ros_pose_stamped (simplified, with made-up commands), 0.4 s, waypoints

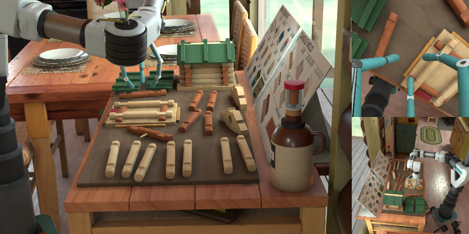R 445 -166 84, -1 0 -100, -34 -94 0, 56, tips 0 -33 200, 30 18 200, -30 18 199. Base. Camera -116 -1828 620, 35 87 -35, 92 -39 -4
pose: {position: {x: 0.4454, y: -0.1663, z: 0.0836}, orientation: {x: 0.985, y: -0.174, z: -0.004, w: 0.002}}
gripper: {position: 0.0559}
thumb: {thumb_x: 0.0000, thumb_y: -0.0331, thumb_z: 0.1996}
index: {index_x: 0.0305, index_y: 0.0176, index_z: 0.1996}
middle: {middle_x: -0.0301, middle_y: 0.0176, middle_z: 0.1994}
base: {forward: 0.0000, left: 0.0000, turn_left: 0.000}

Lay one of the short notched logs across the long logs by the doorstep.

pose: {position: {x: 0.4679, y: -0.0971, z: 0.0654}, orientation: {x: 0.990, y: -0.138, z: -0.001, w: 0.005}}
gripper: {position: 0.0527}
thumb: {thumb_x: 0.0000, thumb_y: -0.0328, thumb_z: 0.1996}
index: {index_x: 0.0285, index_y: 0.0167, index_z: 0.1995}
middle: {middle_x: -0.0288, middle_y: 0.0168, middle_z: 0.1994}
